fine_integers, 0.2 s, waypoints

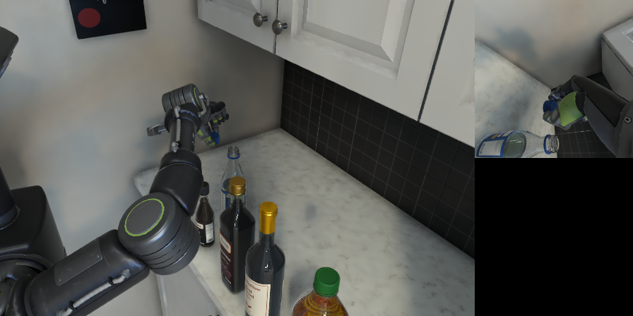R 471 253 248, 36 9 -93, 27 94 20, 25, tips 16 27 113, 25 67 113, 7 70 115, -12 47 57, -26 45 52. Camera 281 -575 737, 25 80 -55, 95 -30 0
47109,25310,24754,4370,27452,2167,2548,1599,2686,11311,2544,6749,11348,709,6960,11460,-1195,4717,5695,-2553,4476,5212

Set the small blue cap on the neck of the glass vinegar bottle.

48715,21537,27415,3141,27565,3007,1094,1643,3445,11145,2519,6554,11348,696,6534,11352,-1197,4721,5678,-2543,4476,5206
